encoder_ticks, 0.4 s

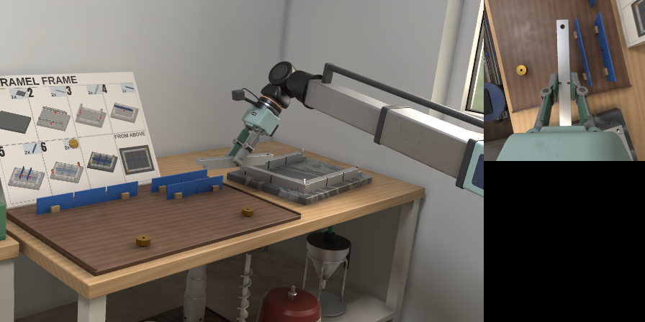R joints 7 96 193 210 35 -93 97, 926 27 114, 11 56 -82, 98 -19 -1, 20. Torso joints 578. Base. Camera -152 1133 521, 67 -70 -26, -70 -71 9
2125,3142,193,210,2446,992,3154,20,578,0,0,2048

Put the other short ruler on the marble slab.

2213,3152,186,203,2427,1077,3295,0,578,0,0,2048
